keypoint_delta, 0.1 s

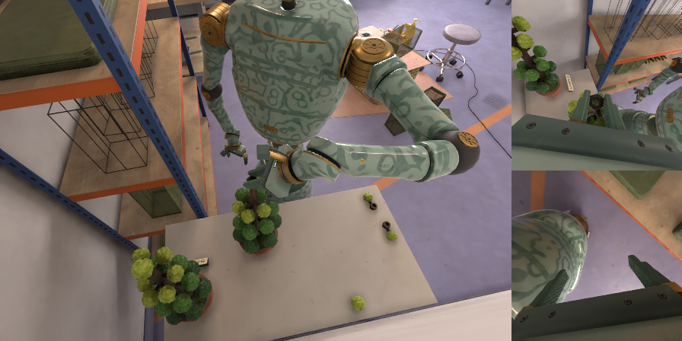R -169 1215 897, 1 100 0, -87 1 50, 110. L -37 535 332, -69 69 24, 32 -1 95, 24. Base. Camera 1715, -4 83 55, 100 5 0

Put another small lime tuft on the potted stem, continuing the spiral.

R500500500 L498509502497501492502501507
